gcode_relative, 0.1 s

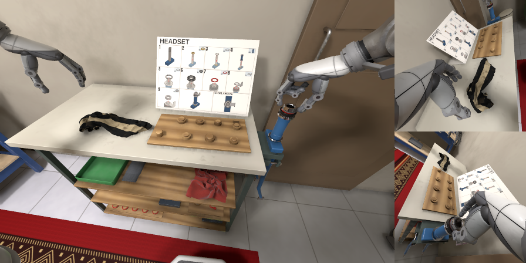R 543 -237 151, 10 1 -99, 48 88 6, 25, tips 14 22 134, 16 80 135, 7 47 79, -11 44 71. L 554 481 177, 0 0 -100, -64 77 0, 81, tips 11 -2 134, 25 -100 136, 7 -100 135, -11 -100 131. Base. Head 5 42. Camera 137 8 390, 74 7 -67, 9 -100 0

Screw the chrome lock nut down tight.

T1 G91 G1 X0.3 Y0.3 Z-0.2 A0.0 B0.0 C-0.2 S23.8
T1 M100 (thumb) 0.3 1.7 0.0
T1 M100 (index) 0.5 -2.0 0.2
T2 G91 G1 X0.0 Y0.0 Z0.0 A0.0 B0.0 C0.0 S81.2
